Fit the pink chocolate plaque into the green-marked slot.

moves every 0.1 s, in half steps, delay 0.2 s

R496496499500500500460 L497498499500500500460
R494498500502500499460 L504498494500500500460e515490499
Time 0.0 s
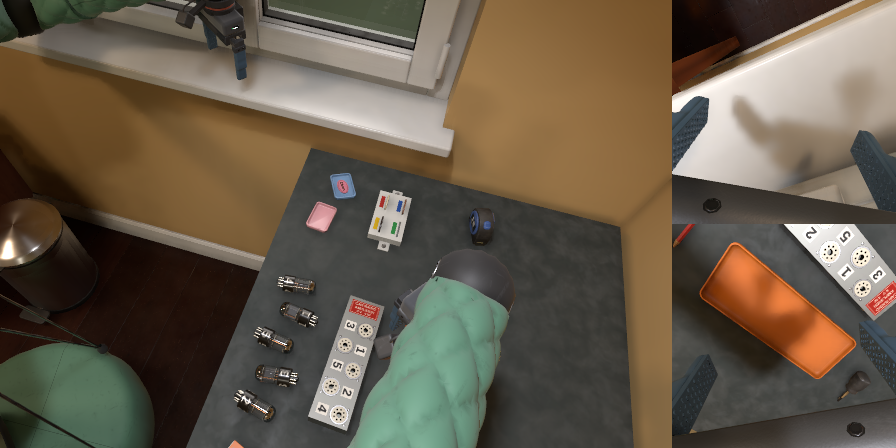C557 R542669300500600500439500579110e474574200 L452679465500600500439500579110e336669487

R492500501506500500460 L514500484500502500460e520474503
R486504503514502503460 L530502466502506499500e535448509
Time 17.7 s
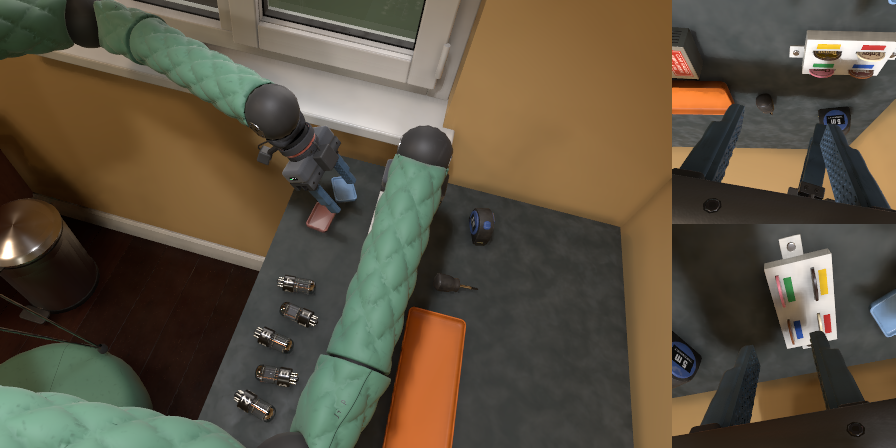C557 R548697387508597525404501527040e494667259 L516687383559579483542487590060e381656466

done
